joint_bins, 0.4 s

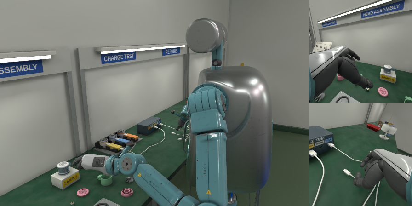R joints -16 32 22 104 0 -70 98, 345 -587 38, 41 -3 -91, -7 -100 0, 10, tips 17 29 106, 18 65 108, 6 43 74. L joints -12 31 1 132 3 -40 74, 469 277 207, 65 -44 -62, -74 -55 -39, 57, tips 15 3 125, 15 -96 125, 7 -44 74. Torso joints 362. Base. Camera -34 907 656, 34 -90 -26, -94 -34 -2

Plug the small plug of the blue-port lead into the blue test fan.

157 116 113 104 101 119 146 27 128 128 128 128 128 128 128 128 128 128 128 128 128 128 128 128 152 128 128 128 128 128 128 128 128 128 128 128 128 128
